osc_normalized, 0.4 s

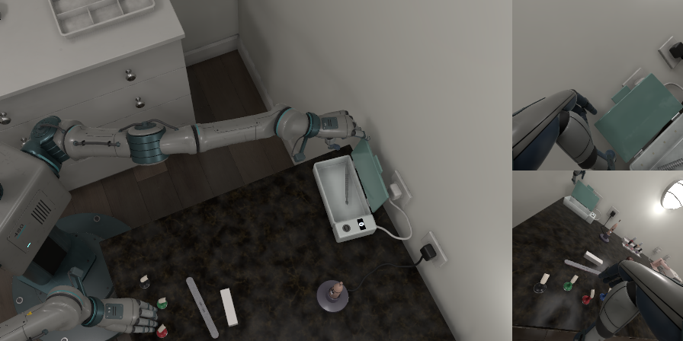R 458 -90 134, 0 0 -100, 88 47 0, 93, tips 15 -10 122, 21 103 119, 4 105 123, -13 105 119, -28 102 98. L 772 554 166, 43 24 -87, -75 -44 -49, 43, tips 15 -5 121, 15 -90 121, 7 -36 86, -8 -31 78, -18 -32 70. Camera 817 -178 1571, -16 36 -92, 90 43 1

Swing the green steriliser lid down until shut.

[0.000, 0.000, 0.000, 0.000, 0.000, 0.000, -1.00, 0.000, 0.000, 0.000, 0.000, 0.000, 0.000, 0.000, 0.000, 0.000, 0.000, 0.000, 0.000, 0.000, 0.000, 0.000, 0.090, 0.074, -0.120, 0.010, -0.008, 0.001, 0.07, 0.000, 0.000, 0.000, 0.000, 0.000, 0.000, 0.000, 0.000, 0.000, 0.000, 0.000, 0.000, 0.000, 0.000, 0.000]
